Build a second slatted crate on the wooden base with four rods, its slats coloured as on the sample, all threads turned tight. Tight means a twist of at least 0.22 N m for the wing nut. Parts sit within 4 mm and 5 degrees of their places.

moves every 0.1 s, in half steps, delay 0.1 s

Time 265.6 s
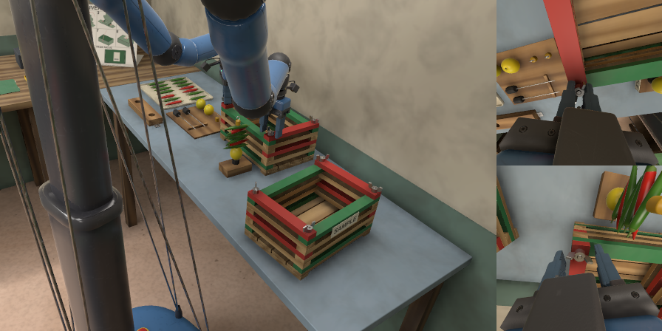C534 R527671559500600500417500556050e506605482 L489670615500600500510500401016e444601549

L499498502500606500500
R500500500500512500460 L499498502500604500500
R500500500500552500500 L499498502502604501500
R500500500500592500500 L499498502502604501500
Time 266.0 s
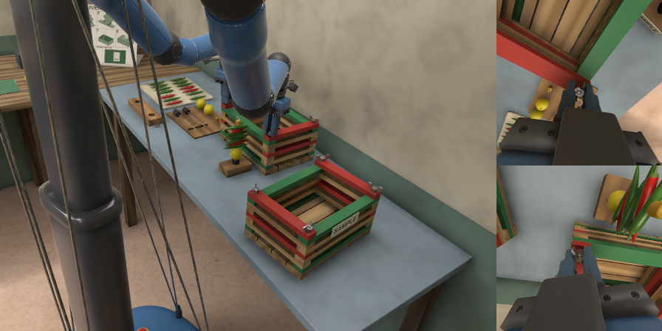C534 R526671559500600500421500562016e506605482 L489670615500600500435500424016e444601549

R500500500500610500500 L499498502500604500500
R500500500498612499500 L499498502500604500500
R500500500498614499500 L499500502500606500500
R500500500500614500500 L499500502500598500534
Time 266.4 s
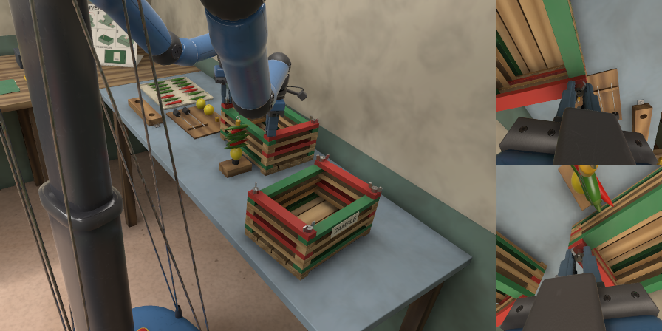C534 R526671559500600500492500600016e506605482 L489670615500600500400500494016e444601549

R500500500500614500500 L502498501502562501500
R500500500500612500500 L502498501502524501500
R500500503498612499500
R500500503498614499500 L498500499
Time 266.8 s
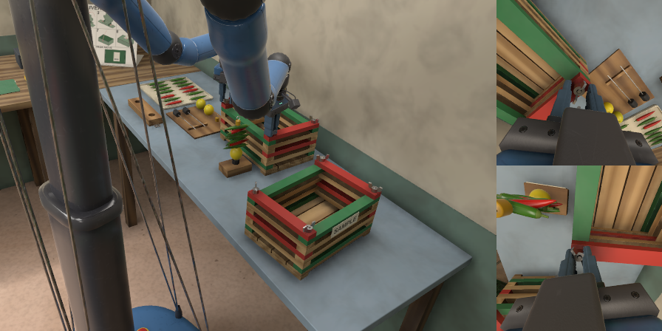C534 R526671559500600500571500570016e506605482 L489670615499600500405499533034e444600549

R500500503500614500500
R500500503500612500500
R500500503500612500500
R500500503501614498500
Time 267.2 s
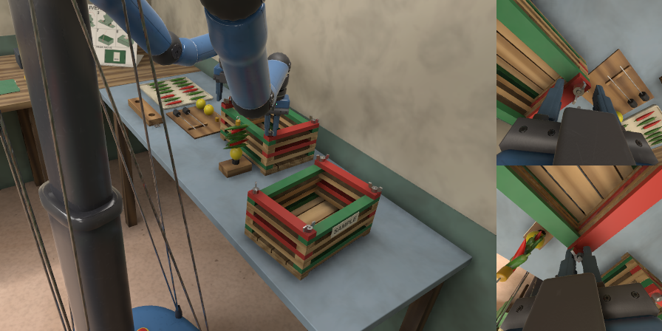C534 R526671559500600499600500490016e506605482 L488670615499600500405499532050e444601549

R502500501501614498500
R502500501500612500500
R502500501498614499500
R502500501498614499500
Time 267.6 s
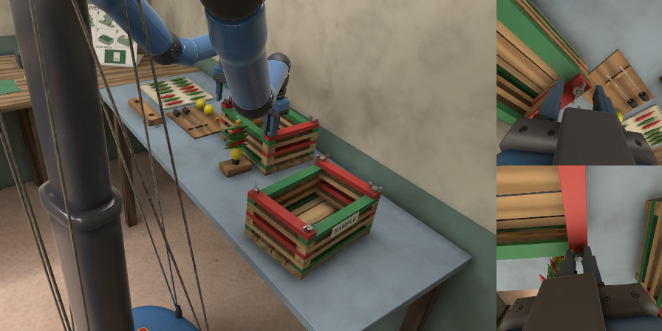C534 R526671559500600500557500418016e506605482 L488670615499600500405499532050e444601549

R502500501500612500500
R502500501501612498500
R502500501498614499500
R502500501498614499500
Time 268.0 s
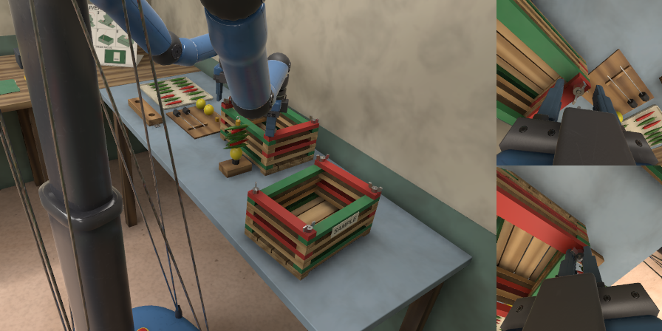C534 R526671559500600500473500404016e506605482 L488670615499600500405499532050e444601549

R503500500500614497500
R503500500500614497500
R503500500498612499500
R503500500500606500534
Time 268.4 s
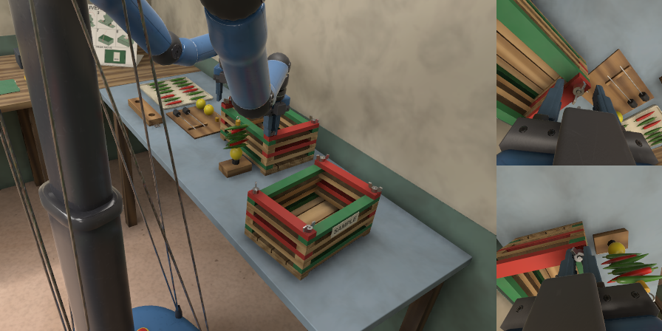C534 R526671559500600500409500459016e506605482 L488670615499600500405499532050e444601549

R502500501500568500500
R500500500498526499500
hold
R500500500500500500500
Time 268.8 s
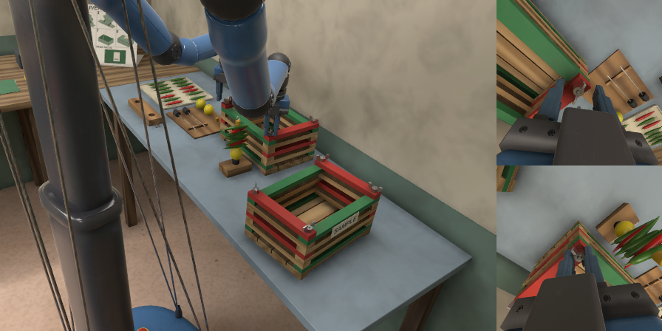C534 R526671559500600500400500500027e506605482 L489670615499600500405499532050e444601549

hold
hold
hold
hold
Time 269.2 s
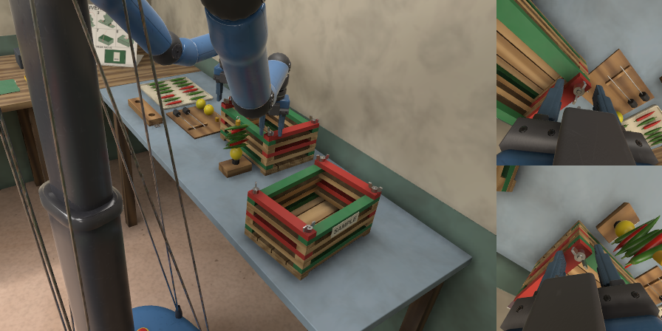C534 R526671559500600500400500499050e506605482 L489670615499600500405499532050e444601549

R501498498500452500500 L500500500500454500500
R500498500500402500500 L500500500500408500500
R500500500500388500500 L500500500501392498500
R500500500500388500500 L500500500501392498500
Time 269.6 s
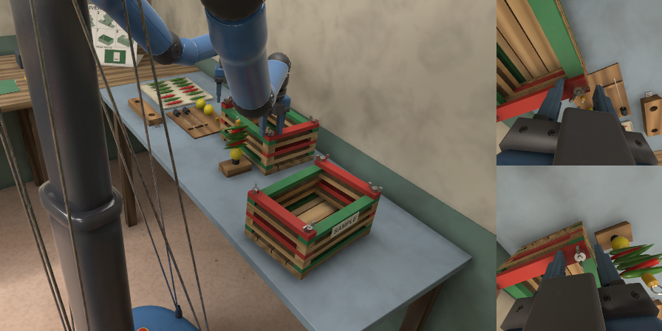C534 R526671559500600500411500454050e506605482 L489670615499600500401499488050e444601549

R498500499500386500500 L500498500500392500500
R498500499500386500500 L500498500500390500500
R500500500500386500500 L500500500500390500500
R500498500499386502500 L498500499500392500500
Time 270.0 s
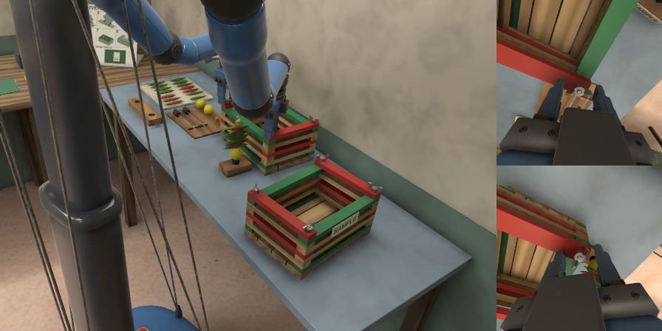C534 R526671559500600500479500402050e506605482 L489670615500600500443500418050e444601549

R500498500499386502500 L500498500500392500500
R500500500502386501500 L500500500500392500500
R500500500502386501500 L500500500501390498500
R500498497500388500500 L498498499501392498500
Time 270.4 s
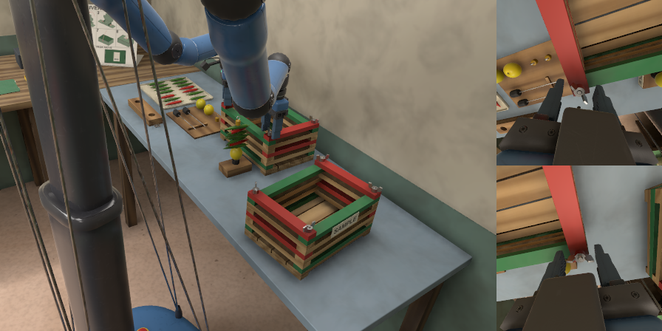C534 R526671559500600500562500422050e506605482 L489670615500600500523500403050e444600549

R500498497500388500500 L498498499500392500500
R498500499500394500460 L500500500500392500500
R500500500500436500460 L500500500500392500500
R500500500500482500460 L500500500500390500500
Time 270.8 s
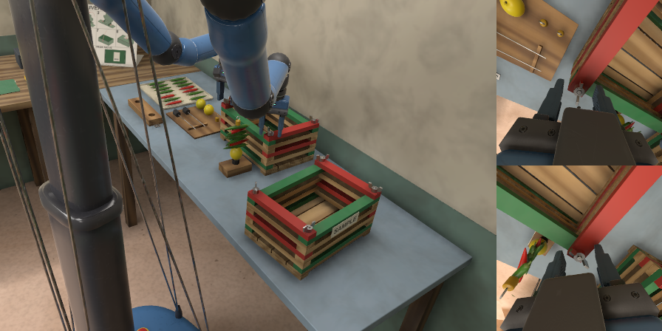C534 R526671559500600500599500489047e506605482 L488670615500600500588501452050e444601549

R500500500500502500460 L500498500500390500500
R500500500500510500500 L501498498501392498500
R500500500500546500500 L501498498501392498500
R500500500500584500500 L498500499498392499500
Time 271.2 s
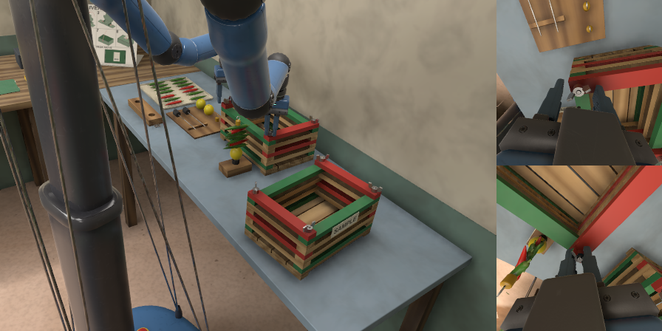C534 R526671559500600500599500484016e506605482 L489670615500600501594500533050e444601549

R500500500500598500500 L500500500498392499500
R500500500498602499500 L500500500500390500500
R500500500498602499500 L500500500500390500500
R500500500500602500500 L500500500500400500460
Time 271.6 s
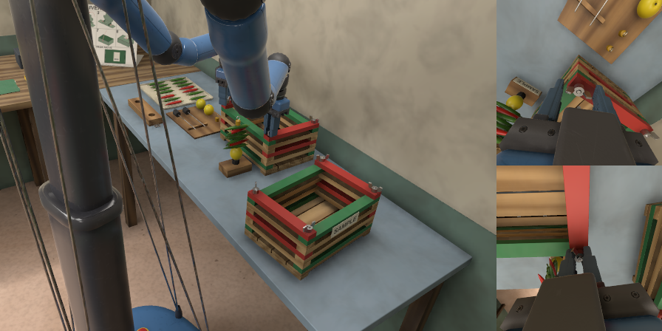C534 R526671559500600500561500421016e506605482 L489670615500600500538500593050e444601549

R500500500500602500500 L500500500500440500460
R500500500500602500500 L500498500500482500460
R500500500500602500500 L500498500500500500460
R500500500500602500500 L500500500500512500465
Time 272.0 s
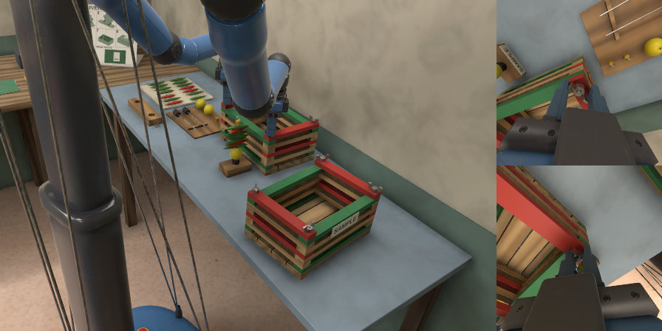C534 R526671559500600500487500401016e506605482 L489670615500600500502500600026e444601549

R500500500500602500500 L500500500500550500500
R500500500498598499500 L500500500500588500500
R500500500498580499500 L500500500500604500500
R500500500500558500500 L500500500500608500500
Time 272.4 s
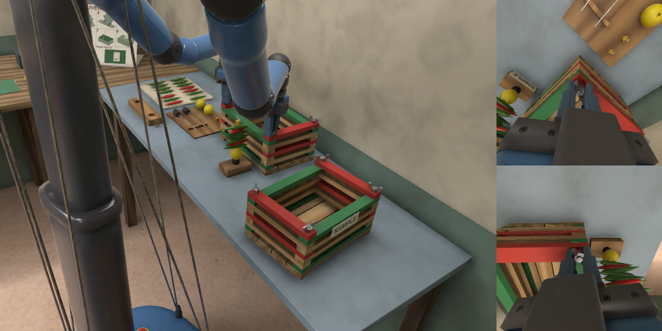C534 R526671559500600500423500436016e506605482 L489670615500600500547500588016e444600549

R500500500500532500500 L499500502500608500500
L499500502500608500500
L499500502500608500500
R500500500500502500500 L500500500500608500500
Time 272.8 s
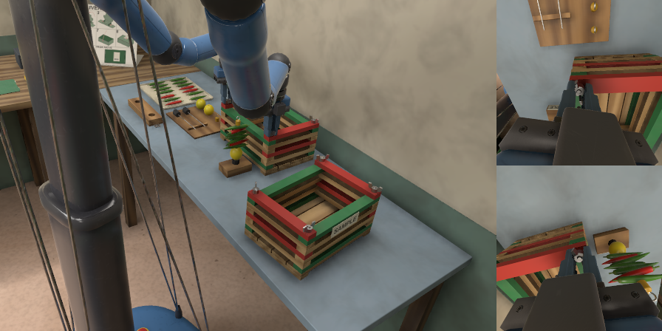C534 R526671559500600500412500452016e506605482 L489670615500600500597500525016e444601549

L500500500500608500500
L500500500500608500500
L500500500500608500500
L502500501500608500500
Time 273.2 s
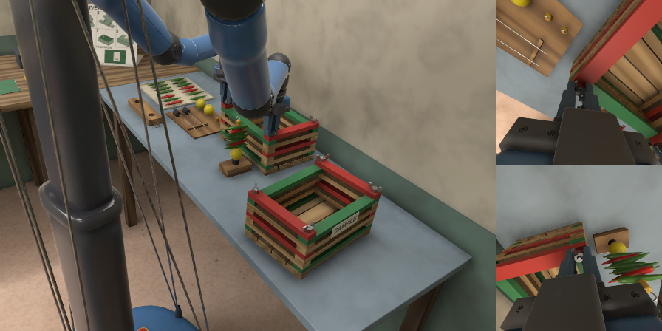C534 R526671559500600500412500452016e506605482 L488670615500600500584500445016e444601549

L502500501500608500500
L502500501500608500500
L500500500500608500500
L500500500500608500500
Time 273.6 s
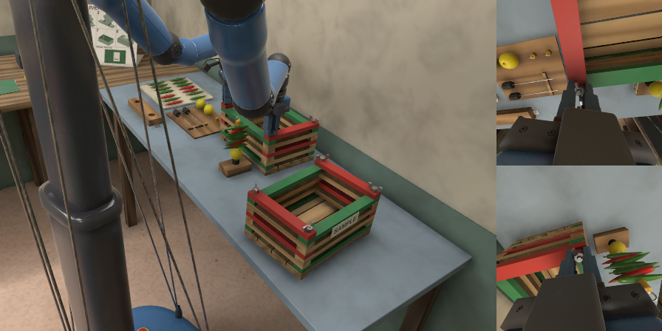C534 R526671559500600500412500452016e506605482 L488670615500600500516500401016e444601549

L500500500500608500500
L500500500500608500500
L500500500500608500500
L500500500500608500500
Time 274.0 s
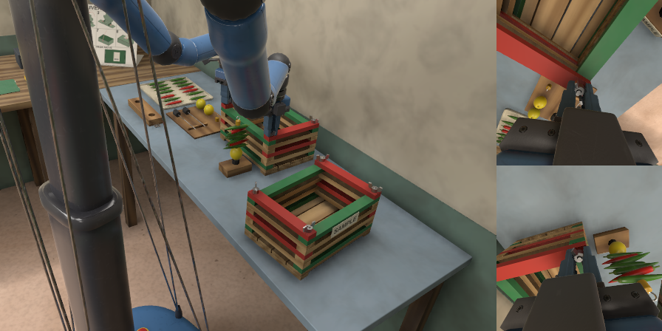C534 R526671559500600500412500452016e506605482 L488670615500600500438500422016e444601549

L500500500500608500500
L500500500500608500500
L500500500500608500500
L500500500500600500534
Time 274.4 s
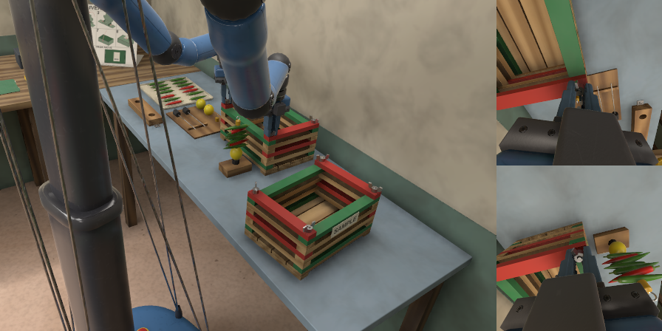C534 R526671559500600500412500452016e506605482 L489670615500600500400500493016e444601549

L500500500500564500500
L500500500500526500500
hold
hold
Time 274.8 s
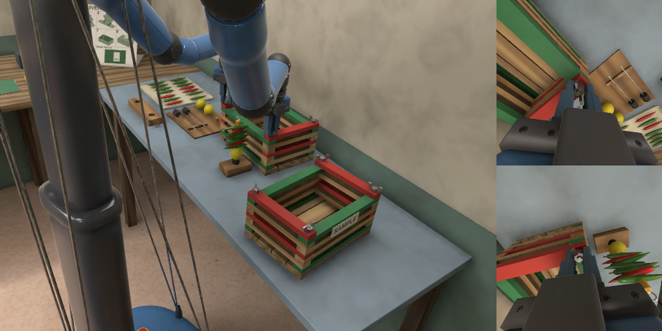C534 R526671559500600500412500452016e506605482 L489671615500600500406500533027e444601549

hold
hold
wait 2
L500500500500450500500
L500500500500402500500
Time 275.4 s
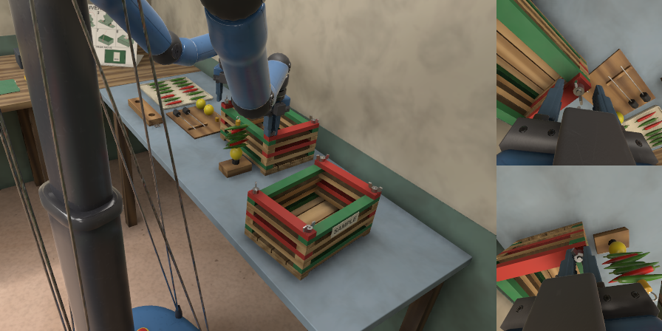C534 R526671559500600500412500452016e506605482 L489671615500600500405500533050e444601549

L500500500500386500500
L500500500500384500500
L500500500500386500500
L500500500500386500500
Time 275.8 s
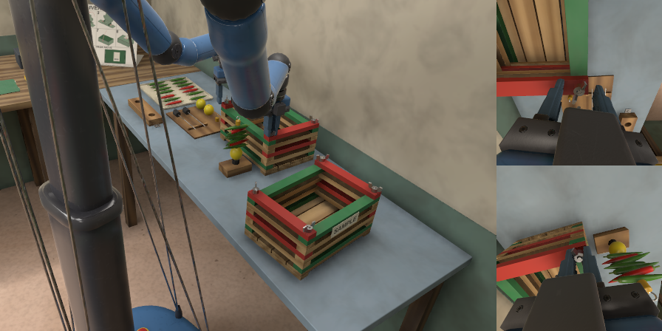C534 R526671559500600500412500452016e506605482 L489671615500600500412500453050e444601549

L500498500500386500500
L500498500500386500500
L500500497500384500500
L500500497500384500500
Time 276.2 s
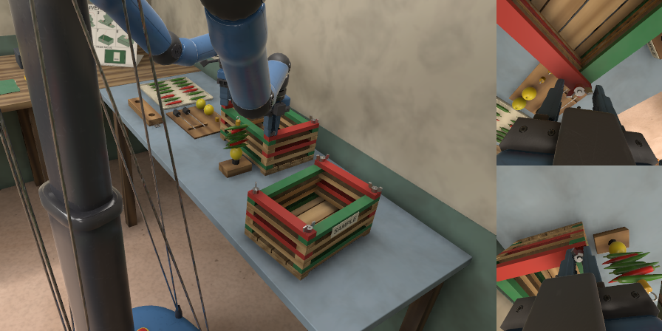C534 R526671559500600500412500452016e506605482 L489671615500600500480500402050e444601549

L500500500500386500500
L500500500500386500500
L500500500500384500500
L500498500500386500500
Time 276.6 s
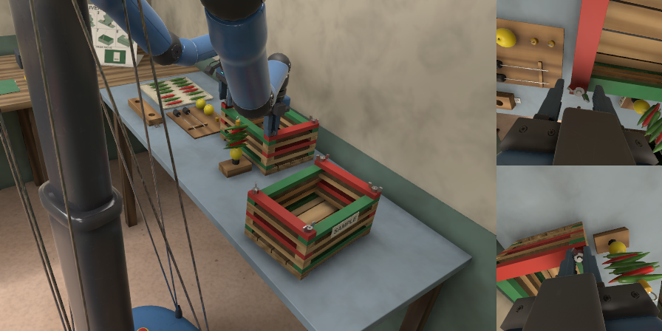C534 R526671559500600500412500452016e506605482 L489671615500600500563501423050e444601549

L500498500500386500500
L500500500500384500500
L500500500500384500500
L500500500501386498500
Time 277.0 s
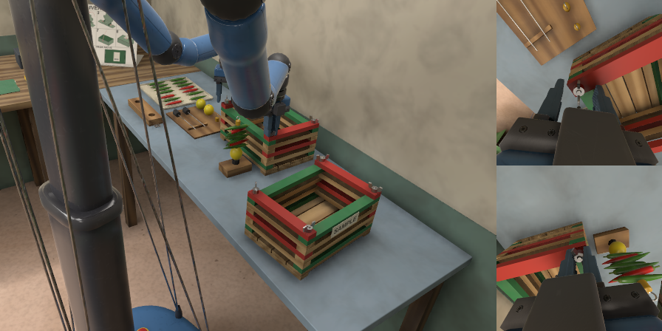C534 R526671559500600500412500452016e506605482 L489671615499600500600501500050e444600549

L500500500501386498500
L500500500500386500500
L500498500500386500500
L500498500501384498500
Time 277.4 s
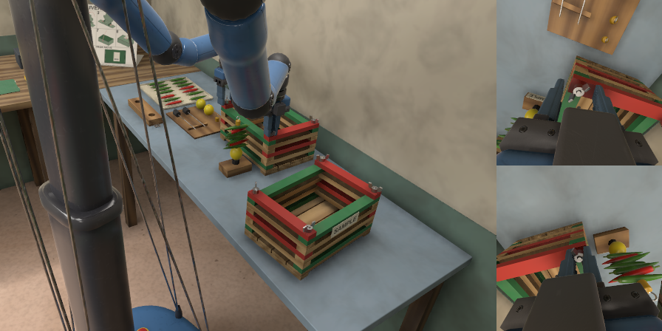C534 R526671559500600500412500452016e506605482 L489671615499600500563500577050e444600549

L500500500501386498500
L500500500500386500500
L500500500500384500500
L500500500500394500460
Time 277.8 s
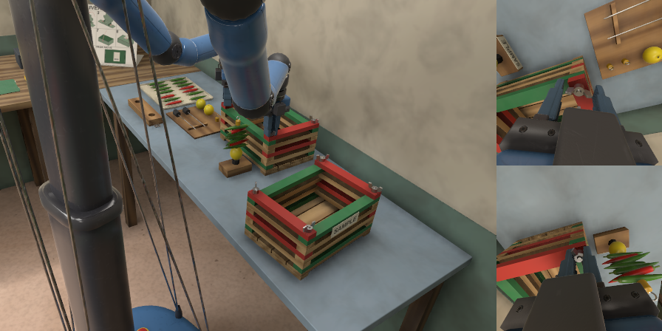C534 R526671559500600500412500452016e506605482 L489671615500600500480500598050e444601549

L498500499500436500460
L500498500500480500460
L500500500500500500500
L500500500500512500500
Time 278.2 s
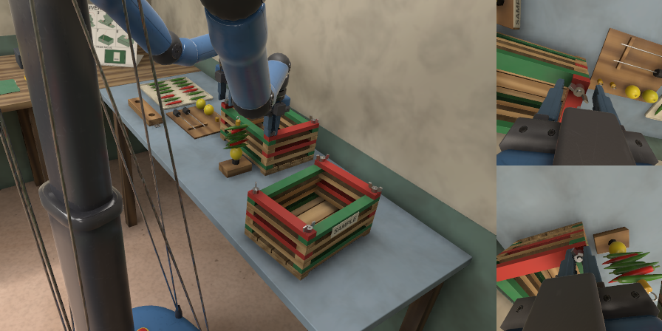C534 R526671559500600500412500452016e506605482 L489671615500600500435500576049e444601549

L500500500500550500464
L500500500500590500500
L500500500500606500500
L500500500500608500500
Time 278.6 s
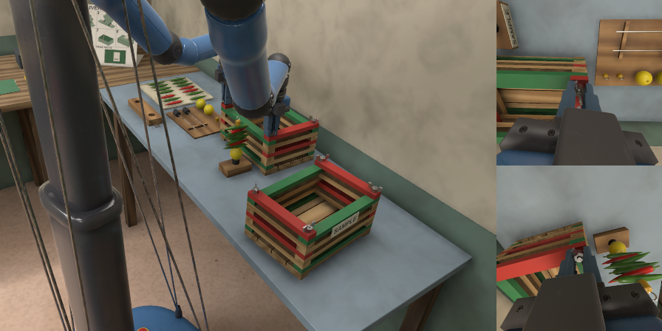C534 R526671559500600500412500452016e506605482 L489671615500600500467500595016e444601549

L500500500500608500500
L500500500500610500500
L500500500500610500500
L500500500500608500500
